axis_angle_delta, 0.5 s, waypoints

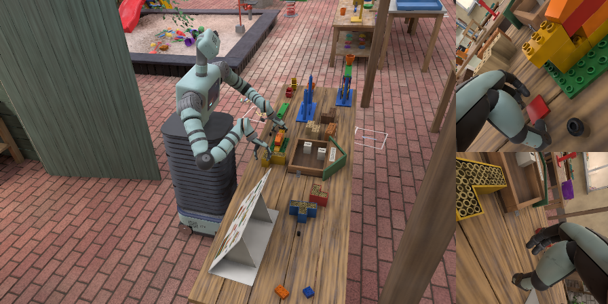R 446 -238 867, 7 -40 -91, 98 18 0, 42, tips 13 12 104, 20 67 105, 5 67 105. L 457 200 747, 0 0 -100, -100 -1 0, 27, tips 13 -12 91, 13 -67 91, 5 -37 63. Base. Camera 779 -1589 1946, -29 75 -59, 95 31 -7

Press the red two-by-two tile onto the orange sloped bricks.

right position: 0.0 0.0 0.0; gripper: 4.2; thumb: -0.1 0.0 0.0; index: 0.0 0.0 0.0; middle: 0.0 0.0 0.0
left position: 0.0 0.0 -1.0; rotation: -0.41 -0.90 0.14 0.1; gripper: 2.3; thumb: 0.0 -0.4 0.0; index: 0.0 0.4 0.0; middle: 0.0 0.0 0.0
base: 0.0 0.0 0.0
